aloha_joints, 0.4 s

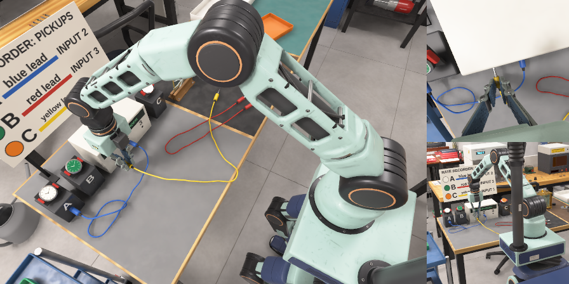R joints -10 47 5 79 -4 54 16, 604 130 59, 0 0 -100, -1 -100 0, 12. Torso joints 372. Base. Camera 171 332 745, 29 -47 -83, -87 -48 -3
[-0.169, 0.820, 0.084, 1.383, -0.074, 0.943, 0.276, 0.09, 0.372, 0.000, 0.000, 0.000]

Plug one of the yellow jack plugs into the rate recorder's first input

[-0.165, 0.844, 0.083, 1.335, -0.074, 0.967, 0.269, 0.00, 0.372, 0.000, 0.000, 0.000]
